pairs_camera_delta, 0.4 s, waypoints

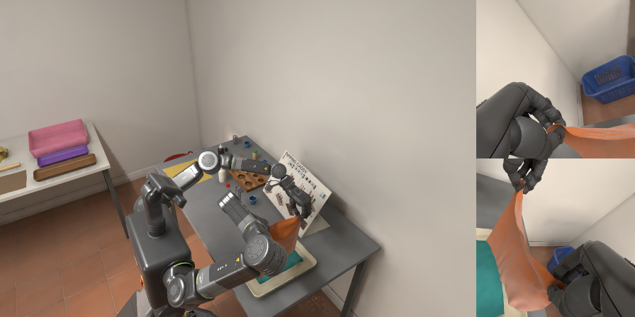R 85 317 1230, 6 81 58, 98 5 -18, 0, tips 16 47 121, 21 57 125, 4 54 124, -13 52 121, -27 54 109. L 268 253 1325, 14 90 42, -73 -19 66, 0, tips 15 -45 122, 22 -55 125, 4 -55 123, -12 -52 122, -28 -55 109. Base. Camera 1281, -2 -81 -58

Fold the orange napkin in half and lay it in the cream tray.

R: position x=-2 y=+2 z=+2 rotation rx=+0.1 ry=+4.3 rz=+3.1 thumb thumb_x=+1 thumb_y=+6 thumb_z=-2 index index_x=-1 index_y=-9 index_z=-3 middle middle_x=+0 middle_y=-1 middle_z=-1 ring ring_x=+0 ring_y=+0 ring_z=+0 little little_x=+0 little_y=+0 little_z=+0 | L: position x=+5 y=-1 z=-5 rotation rx=+2.0 ry=+1.4 rz=-1.4 thumb thumb_x=+2 thumb_y=-9 thumb_z=-4 index index_x=-1 index_y=+8 index_z=-3 middle middle_x=+0 middle_y=+1 middle_z=+0 ring ring_x=+0 ring_y=+0 ring_z=+0 little little_x=+0 little_y=+0 little_z=+0 | base forward=+0 left=+0 turn_left=+0.0
